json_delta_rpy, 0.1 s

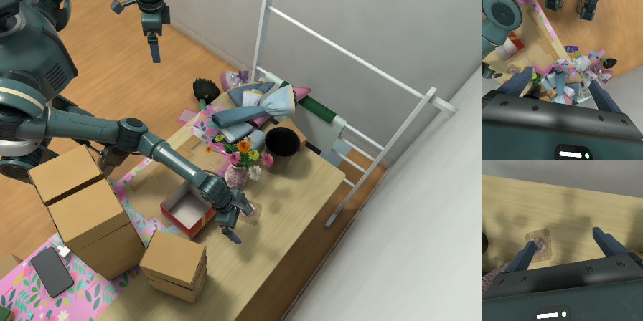R 650 -423 108, 45 -18 -87, -37 -93 0, 110. L 416 -4 464, 0 0 -100, 0 100 0, 110. Camera 521 -829 1197, 11 50 -86, 99 -9 8

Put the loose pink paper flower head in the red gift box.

{"right": {"position": {"x": 2.0, "y": 4.4, "z": -2.3}, "grip": 0.95}}
